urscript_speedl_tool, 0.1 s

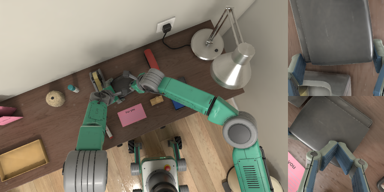R -50 956 170, -41 91 9, 55 17 82, 0. L -129 997 152, 22 90 39, 50 24 -83, 95. Base. Camera 1022, 0 99 12, 100 0 0

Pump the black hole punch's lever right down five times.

speedl(in_tool([0.053, -0.007, -0.092, 0.00, 0.00, 0.00]), a=5) # right
rq_move(255) # right
speedl(in_tool([-0.001, -0.003, 0.003, 0.00, 0.00, 0.00]), a=5) # left
rq_move(101) # left
set_base([0.000, 0.000, 0.00])
